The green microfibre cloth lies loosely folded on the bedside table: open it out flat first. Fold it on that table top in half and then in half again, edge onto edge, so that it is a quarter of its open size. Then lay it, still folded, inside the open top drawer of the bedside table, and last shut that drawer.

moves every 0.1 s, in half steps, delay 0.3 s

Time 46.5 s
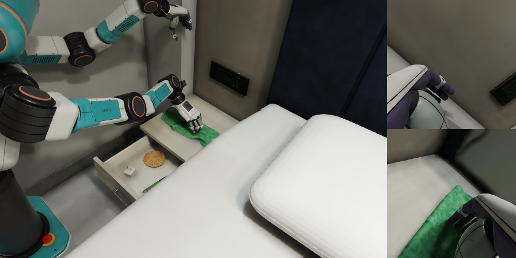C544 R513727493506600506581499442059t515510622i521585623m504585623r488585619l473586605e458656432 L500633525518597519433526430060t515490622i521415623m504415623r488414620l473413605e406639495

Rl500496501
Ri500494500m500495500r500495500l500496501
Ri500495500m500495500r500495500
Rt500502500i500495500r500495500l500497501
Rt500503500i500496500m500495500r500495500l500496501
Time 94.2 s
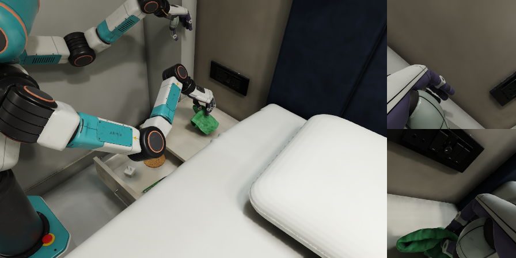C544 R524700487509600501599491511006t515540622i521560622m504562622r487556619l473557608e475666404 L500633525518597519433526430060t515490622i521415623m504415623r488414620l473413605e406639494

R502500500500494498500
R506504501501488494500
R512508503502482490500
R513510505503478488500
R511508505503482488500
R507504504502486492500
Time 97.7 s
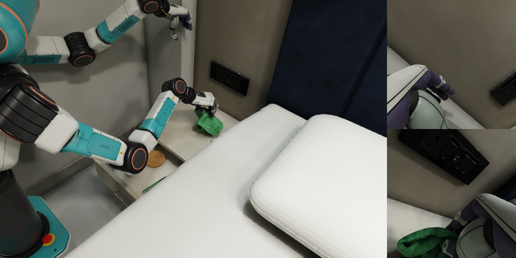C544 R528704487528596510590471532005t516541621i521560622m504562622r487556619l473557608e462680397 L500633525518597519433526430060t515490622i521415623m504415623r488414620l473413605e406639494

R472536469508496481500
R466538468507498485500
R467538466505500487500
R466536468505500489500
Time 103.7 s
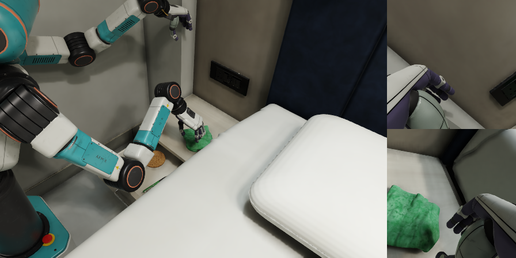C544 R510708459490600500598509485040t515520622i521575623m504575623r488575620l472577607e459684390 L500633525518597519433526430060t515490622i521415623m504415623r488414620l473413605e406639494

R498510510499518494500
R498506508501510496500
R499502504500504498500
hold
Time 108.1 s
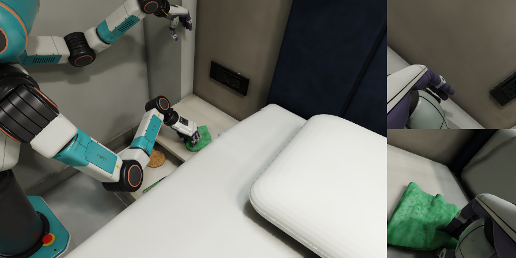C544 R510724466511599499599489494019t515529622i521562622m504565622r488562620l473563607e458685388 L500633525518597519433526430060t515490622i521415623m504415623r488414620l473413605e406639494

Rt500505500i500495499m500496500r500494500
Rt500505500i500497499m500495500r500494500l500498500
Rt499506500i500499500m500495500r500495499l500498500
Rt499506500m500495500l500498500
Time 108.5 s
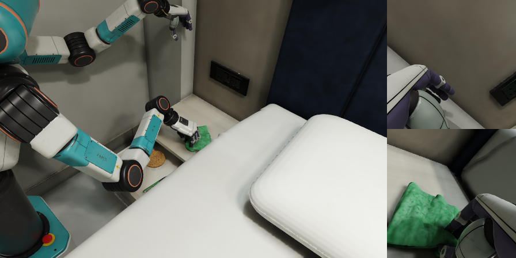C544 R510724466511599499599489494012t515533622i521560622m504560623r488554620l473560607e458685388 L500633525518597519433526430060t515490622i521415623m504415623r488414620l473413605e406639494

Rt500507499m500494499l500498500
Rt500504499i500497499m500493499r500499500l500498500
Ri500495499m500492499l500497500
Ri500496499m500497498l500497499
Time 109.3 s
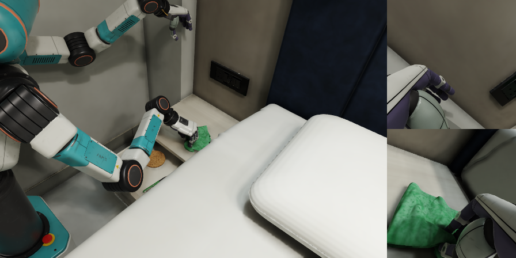C544 R510724466511599499599489494008t515534624i521558622m504555625r488548619l472554607e458685388 L500633525518597519433526430060t515490622i521415623m504415623r488414620l473413605e406639494

Ri500501500m501498499l500499500
Ri500499500
Ri500495499
Ri500495499
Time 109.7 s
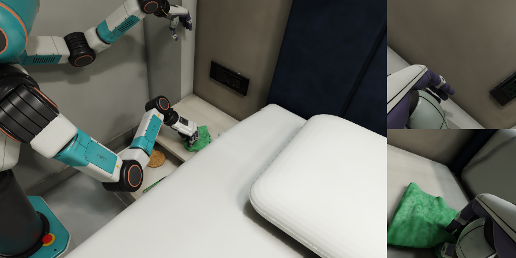C544 R510724466511599499599489494008t515534623i521558622m503556623r488548619l472552607e458685388 L500633525518597519433526430060t515490622i521415623m504415623r488414620l473413605e406639494

Ri500495499
Ri500495499m500499500
hold
Ri499498499
Rt500510497i499497499m500497499r500502500l500502500
Rt501515495i499495498m500495498
Rt502518493i499492497
hold
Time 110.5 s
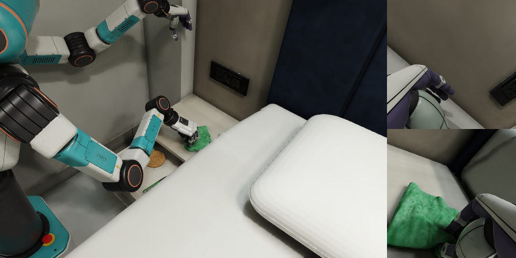C544 R510724466511599499599489494008t515534623i521557622m504557624r488548619l472550606e458685388 L500633525518597519433526430060t515490622i521415623m504415623r488414620l473413605e406639494

hold
hold
R502494500i500491498
R502488500
R503478503
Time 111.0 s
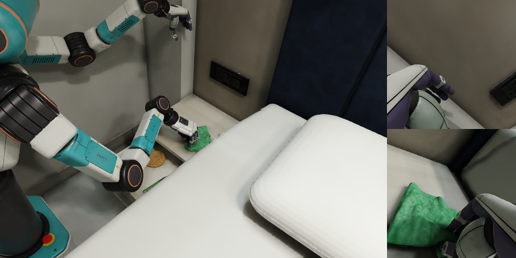C544 R510724466511599499599489494005t515537622i521558622m504557624r488549619l472552606e458685388 L500633525518597519433526430060t515490622i521415623m504415623r488414620l473413605e406639494

R507470506498500502500
R508462508493496505500
R510460510486494507500
R512460511479492512500
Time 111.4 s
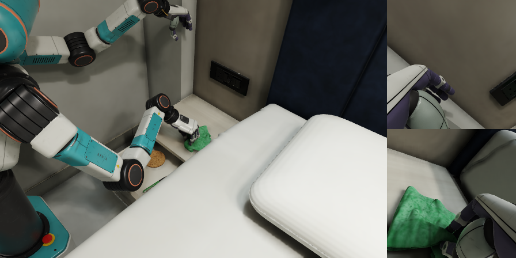C544 R511721466511599499599489494004t515538622i521557622m504557624r488549619l472552606e459684388 L500633525518597519433526430060t515490622i521415623m504415623r488414620l473413605e406639494

R514462511477492513500
R510472509481494510500
R507482506488496506500
R503490503495498503500
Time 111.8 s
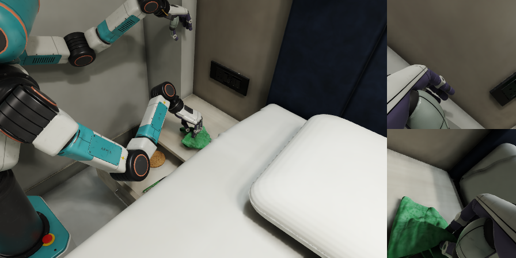C544 R513712468504599487600496499004t515537622i521557622m504557624r488549619l472552606e463680394 L500633525518597519433526430060t515490622i521415623m504415623r488414620l473413605e406639494

hold
hold
hold
hold
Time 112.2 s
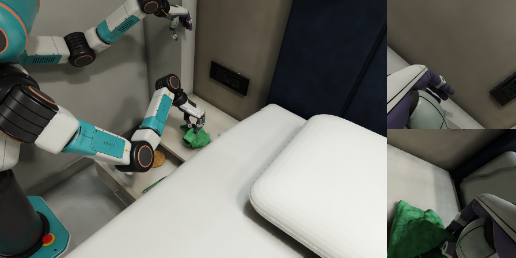C544 R514709469500598479600500502004t515537622i521557622m504557624r488549619l472552606e466676400 L500633525518597519433526430060t515490622i521415623m504415623r488414620l473413605e406639494

hold
R503492503498502498500
R509484506497506495500
R516474510497510493500
R524468514496514491500
R529468517495518487500
R533470518494520482500
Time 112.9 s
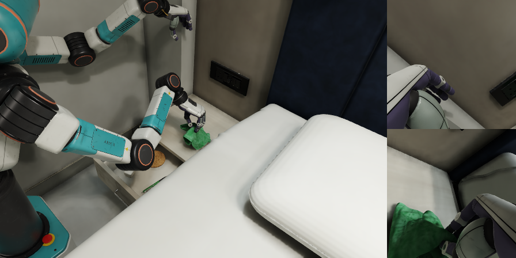C544 R516707470502598478600498499004t515537622i521557622m504557624r488549619l472552606e466674403 L500633525518597519433526430060t515490622i521415623m504415623r488414620l473413605e406639494

R535476518493518478500
R535484518493518478500
R527490514496514483500
R518492510499508487500
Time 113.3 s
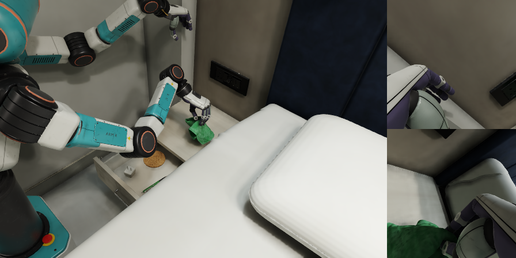C544 R522701473508596474598488487004t515538622i521557622m504557624r488549619l472552606e468669410 L500633525518597519433526430060t515490622i521415623m504415623r488414620l473413605e406639494

R509496504499504494500
hold
hold
hold
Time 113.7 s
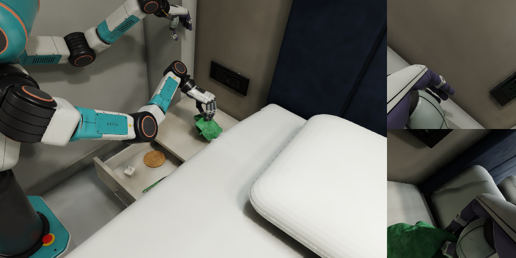C544 R529699476518593469594475478004t514538622i521557622m504557624r488549619l472552606e468663418 L500633525518597519433526430060t515490622i521415623m504415623r488414620l473413605e406639494

hold
hold
hold
hold
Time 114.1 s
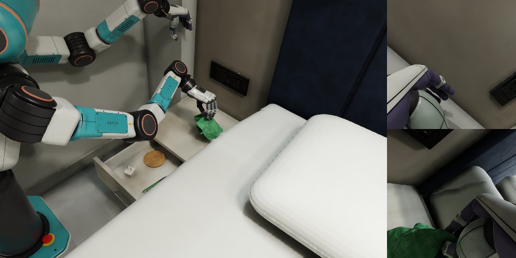C544 R529699476518593469594474477004t514538622i521557622m504557624r488549619l472552606e467662419 L500633525518597518433526430060t515490622i521415623m504415623r488414620l473413605e406639494

hold
R502502498499500496500
R506508499498498491500
R506518501496496489500
R503524503497496485500t502514495
R495526505495498485500
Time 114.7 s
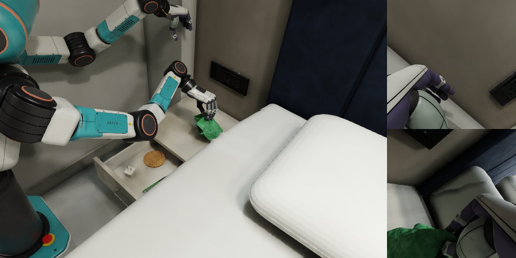C544 R529699476519593469594473477004t514538622i521557622m504557624r488549619l472552606e467662419 L500633525518597519433526430060t515490622i521415623m504415623r488414620l473413605e406639494

R484528507494500488500
R472530508495500493500
R465532508495500495500
R463530508495502497500
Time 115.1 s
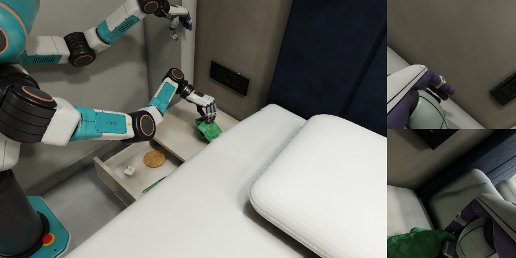C544 R530705477530589466590462481004t514538622i521557622m504557624r488550619l472552606e464664420 L500633525518597519433526430060t515490622i521415623m504415623r488414620l473413605e406639494

R463526508494502499500e483492521
R463522508496502499500m500494497e490488516
R466520507496502499500e490490516
R468518507e488492516
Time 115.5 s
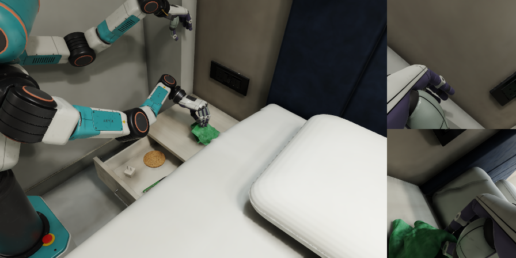C544 R523711479533587463589458482004t514538622i521557622m504557624r488550619l472552606e460664423 L500633525518597519433526430060t515490622i521415623m504415623r488414620l473413605e406639494

R472516506498502502500e489494514
R478510505e491494512
R487508503e494496507
R493502503
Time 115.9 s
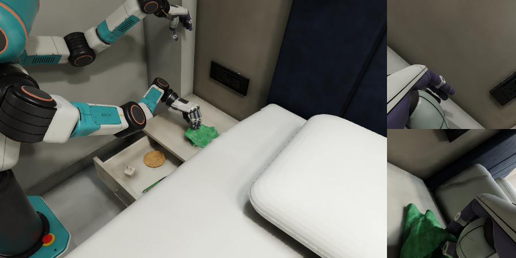C544 R515716480533585459588457482004t514538622i521557622m503557624r488549619l472552606e457662428 L500633525518597519433526430060t515490622i521415623m504415623r488414620l473413605e406639494

hold
hold
hold
hold
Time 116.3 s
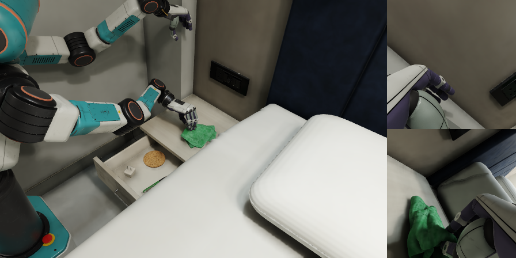C544 R512718481532585459589457481004t514538622i521557622m503557624r488549619l472552606e456661429 L500633525518597519433526430060t515490622i521415623m504415623r488414620l473413605e406639494

hold
Re492506500
Re484510500
Re481510502
Re483510502
hold
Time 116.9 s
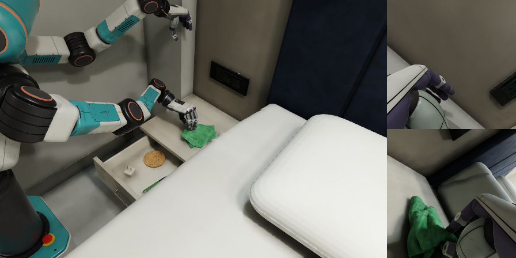C544 R512718481532585459589458481004t514538622i521557622m503557624r488549619l472552606e455662429 L500633525518597519433526430060t515490622i521415623m504415623r488414620l473413605e406639494

hold
hold
hold
R500492498503498503500
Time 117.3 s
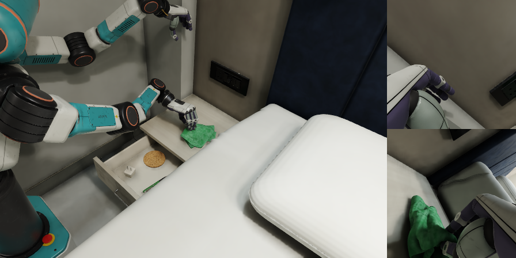C544 R512718481532585459589458481004t514538622i521557622m503557624r488549619l472552606e452664429 L500633525518597518433526430060t515490622i521415623m504415623r488414620l473413605e406639494

R501484496507494506500
R501472496514488511500
R499464496519486517500
R499458494523484517500
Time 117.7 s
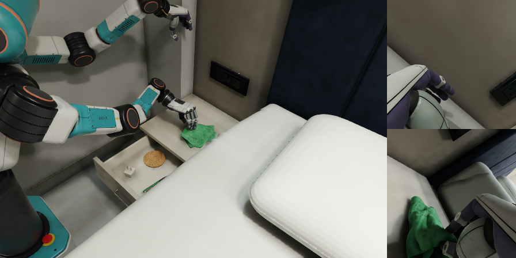C544 R512716481531587462590460482004t514538622i521557622m503557624r488549619l472552606e453667425 L500633525518597518433526430060t515490622i521415623m504415623r488414620l473413605e406639494

R499458494523482517500e528524441
R495458493520480519500
R492462492518478520500
R484470490514476522500
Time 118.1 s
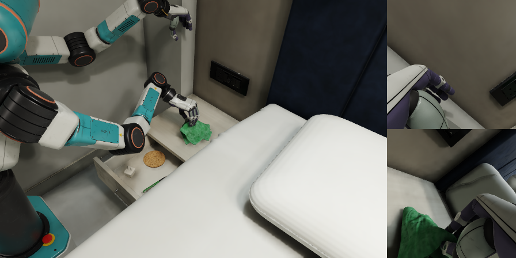C544 R512710480524594478595473487004t515538622i521557622m503557623r488549619l472552606e457673415 L500633525518597518433526430060t515490622i521415623m504415623r488414620l473413605e406639494

R476476488510476521500
R472480489507474522500
R470482489505472522500
R470484489503472521500e517502469
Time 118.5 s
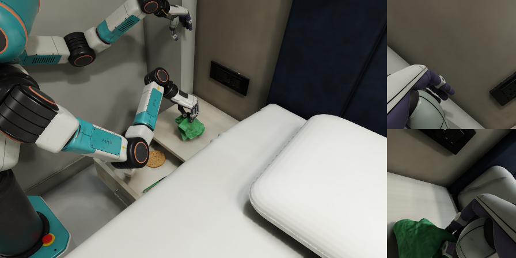C544 R508702479509599494599491504004t515537622i521557622m503556623r488549619l472552606e462678402 L500633525518597518433526430060t515490622i521415623m504415623r488414620l473413605e406639494

R470486487502472519500e521498470
R474490488500470518500e516500473
R476498488498470518500e518496475
R486506491494474515500e519492482
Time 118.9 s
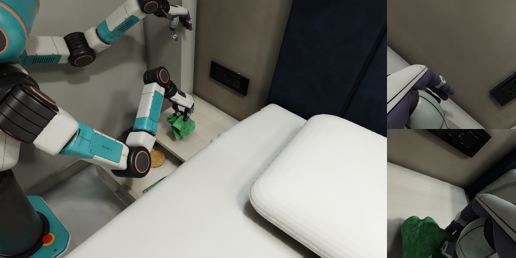C544 R502699477496600497597504523004t516537623i521557622m503555623r488549619l472552606e464679397 L500633525518597518433526430060t515490622i521415623m504415623r488414620l473413605e406639494

R493512494494478515500
R508524502492484517500t500515494
R518530510492492519500
R523532516493496515500
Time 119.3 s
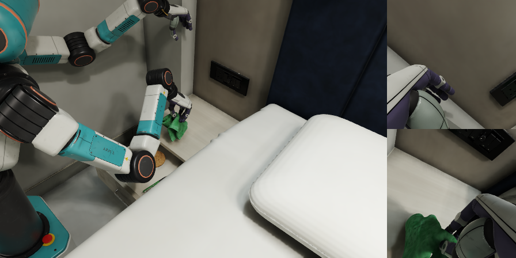C544 R497700474484598492588518544003t516537623i521557622m504555623r488549619l472552606e468678391 L500633525518597519433526430060t515490622i521415623m504415623r488414620l473413605e406639494

R527534514493498511500
R531536515496500507500
R533536518
R532534520500500502500
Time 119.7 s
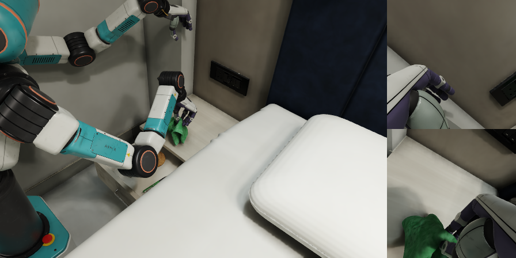C544 R502707477473595485583531547003t516537623i521556621m504555623r488549619l472552606e470675396 L500633525518597519433526430060t515490622i521415623m504415623r488414620l473413605e406639494

R532530520
R531526517500500500500
R527522516
R520514511
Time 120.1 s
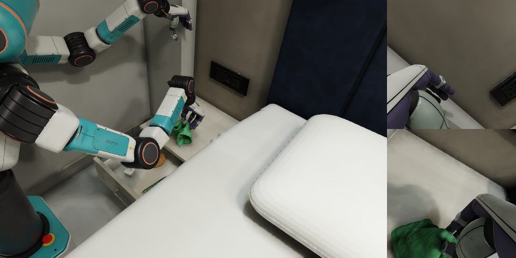C544 R508714480470594483582534546003t516537623i521556621m504555623r488549619l472552606e470672400 L500633525518597519433526430060t515490622i521415623m504415623r488414620l473413605e406639494

R513508507
R505504503
hold
R500498500
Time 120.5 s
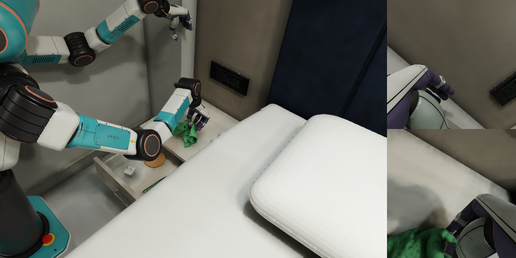C544 R513719483470594483582534546003t516537623i521556621m504555623r488549619l472552606e471669405 L500633525518597519433526430060t515490622i521415623m504415623r488414620l473413605e406639494

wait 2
R504502501
R509504504
R514508509500500498500
R520512513503500497500
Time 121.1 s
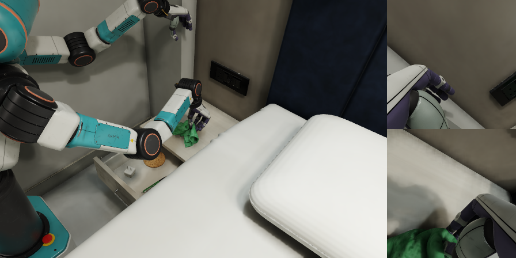C544 R514720484470594483582534546003t516537623i521556621m504555623r488549619l472552606e472668406 L500633525518597519433526430060t515490622i521415623m504415623r488414620l473413605e406639494

R523516516503500495500
R527516514504500493500
R526512514504500493500
R520510511503500495500
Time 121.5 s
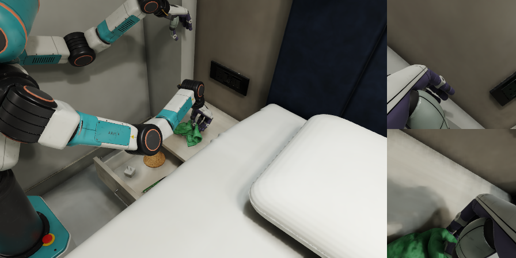C544 R518723487472595485583532547003t516537623i521556621m504555623r488549619l472552606e472665410 L500633525518597519433526430060t515490622i521415623m504415623r488414620l473413605e406639494

R514504509503500495500
R509504504
hold
hold
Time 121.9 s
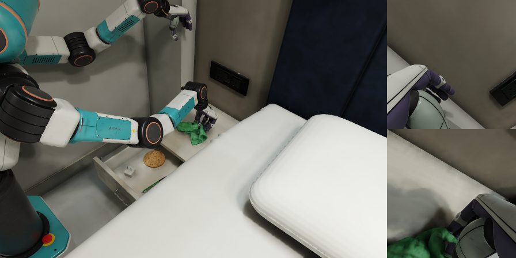C544 R523725489477596487584527547003t516537623i521556621m504555623r488549619l472552606e472662413 L500633525518597519433526430060t515490622i521415623m504415623r488414620l473413605e406639494

R500498500
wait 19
Rl501498500
R500498500500500498500t500512495i500495498m501499499r500503500l501500500
Rt499502498i500503500m500506500r500507500l498509502
R502498500502500498500t499491499i500511501m500511500r500515501l499517502
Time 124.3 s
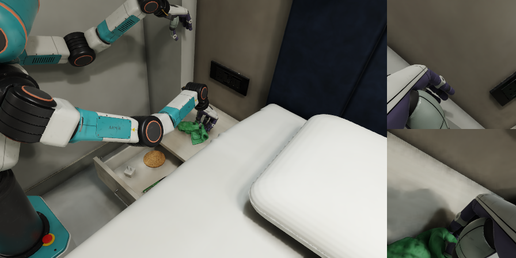C544 R524725490477596487584526547003t516537623i521556621m504555623r488549619l472552606e472662413 L500633525518597519433526430060t515490622i521415623m504415623r488414620l473413605e406639494

R502496500503500497500t499488500i500513502m500511500r500515500l499516501
R502496500t499487500i500511500m500510500r500510500l501509500
R502494502501500496500t500493500i500505500r500508499l502505500
R502490502503502495500r500505500l501504500
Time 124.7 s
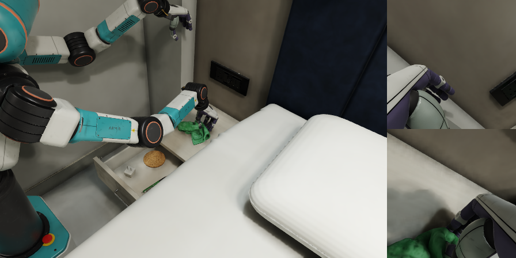C544 R524725490478597488584525548014t515534622i521563623m504563623r488560620l471563608e472662413 L500633525518597518433526430060t515490622i521415623m504415623r488414620l473413605e406639494

R502484502503502495500
R502474502503502495500
R501462504503504495500t500501500l500501500
R500456502503506495500
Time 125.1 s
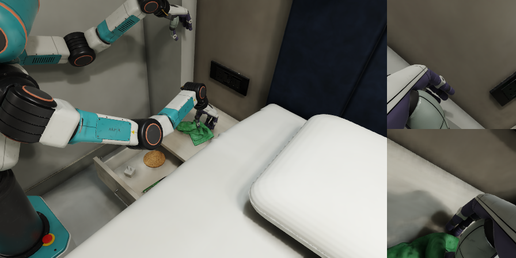C544 R525724490481598490586521547031t515525622i521571623m504570623r488570619l472571608e472664412 L500633525518597519433526430060t515490622i521415623m504415623r488414620l473413605e406639494

R498452502503508495500
R492454492501510496500
R482458481500510498500
R472464471500512500500
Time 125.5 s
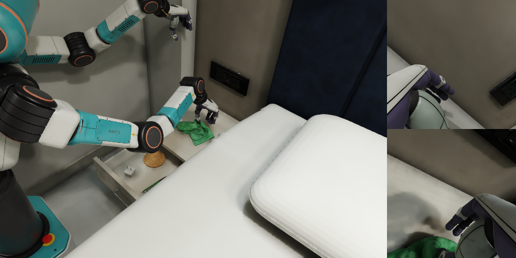C544 R525715491485599493588516545030t515525622i521571623m504570623r488570620l472572608e472665410 L500633525518597518433526430060t515490622i521415623m504415623r488414620l473413605e406639494

R463468463500514502500e500522465
R458470458500514502500
R457472455497514503500
R460474458497514503500
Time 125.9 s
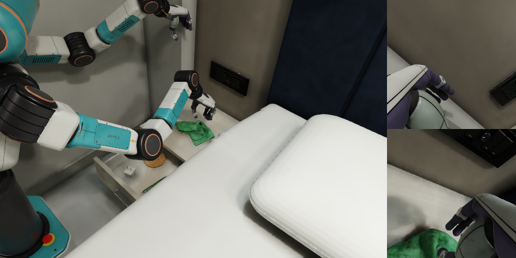C544 R520707487486599495592515537030t515525622i521571623m504570623r488570620l472572608e472668405 L500633525518597518433526430060t515490622i521415623m504415623r488414620l473413605e406639494

R464476461499512504500
R472482471500510502500
R482488481498506502500
R492494492
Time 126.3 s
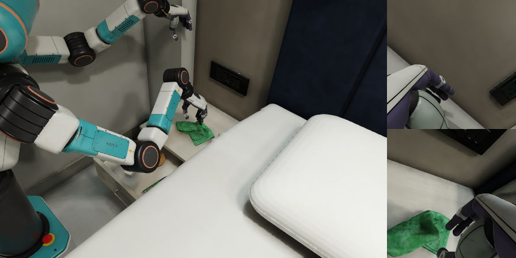C544 R511701477484599496595516527030t515525622i521571623m504570623r488570620l472572608e471673397 L500633525518597518433526430060t515490622i521415623m504415623r488414620l473413605e406639494

hold
R500498500
hold
R500500500500502500500t500501500i500499500m500498500r500499500l500501500
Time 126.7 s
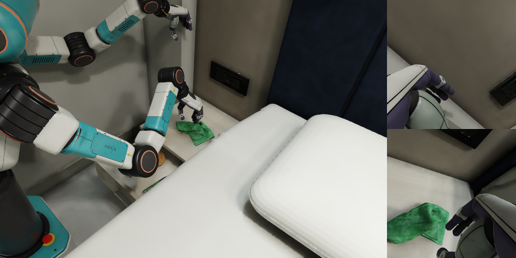C544 R508699474483598496596517523030t515525622i521571623m504570623r488570620l472572608e469675395 L500633525518597518433526430060t515490622i521415623m504415623r488414620l473413605e406639494

R506504501500506500500t500503500m500499500l500499500
R512508501500510498500t500507498i500496499m500498499
R522514501500520498500t499500500i499500500m501500500l500499500
R530520503500528498500t500503499i500498500m500499500l500499500
R536524504499534496500t500497501i500502500l500501500
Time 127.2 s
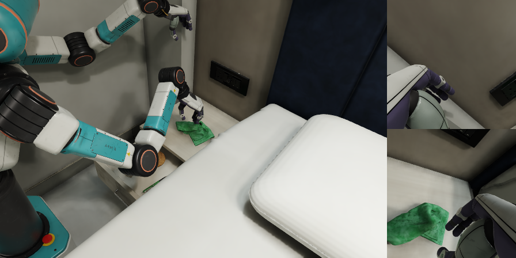C544 R509699474483599496596517520027t515527622i521570623m504569623r488570620l472572608e469675395 L500633525518597519433526430060t515490622i521415623m504415623r488414620l473413605e406639494

R540526505499536494500t500500501m500501500l500499500
R540526505499534494500t500497501i500501500m500500501
R540526503499534496500i500499500l500499500
R540526505501536496500
